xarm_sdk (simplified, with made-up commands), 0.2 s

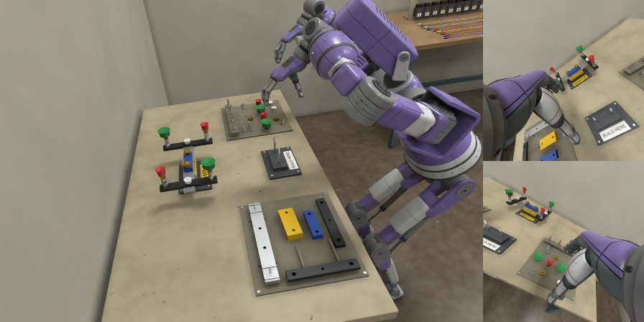R 349 -417 273, 2 17 -98, 100 0 2, 96, tips 15 -12 123, 21 106 124, 4 106 125, -13 107 122. L 482 -9 310, 0 0 -100, -100 0 0, 96, tips 15 12 123, 21 -106 124, 4 -106 125, -13 -107 122. Base. Camera 706 982 825, -5 -80 -60, -99 13 -9
right.set_servo_cartesian([348.7, -416.6, 272.9, 178.9, -9.9, 90.4])
right.set_gripper_position(850)
right.move_thumb(14.9, -12.0, 123.1)
right.move_index(21.1, 105.6, 124.2)
right.move_middle(3.9, 106.3, 125.3)
right.move_ring(-12.6, 106.7, 121.6)
left.set_servo_cartesian([481.5, -8.5, 309.9, -180.0, 0.0, -90.0])
left.set_gripper_position(850)
left.move_thumb(15.1, 12.0, 123.1)
left.move_index(21.1, -105.7, 124.2)
left.move_middle(4.0, -106.2, 125.3)
left.move_ring(-12.5, -106.9, 121.6)
base.move(0.0, 0.0, 0.0)

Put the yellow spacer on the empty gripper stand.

right.set_servo_cartesian([366.6, -420.6, 259.9, 178.2, -11.5, 91.1])
left.set_servo_cartesian([481.7, -8.4, 309.3, -180.0, 0.0, -90.0])
base.move(-0.1, -0.1, 0.0)
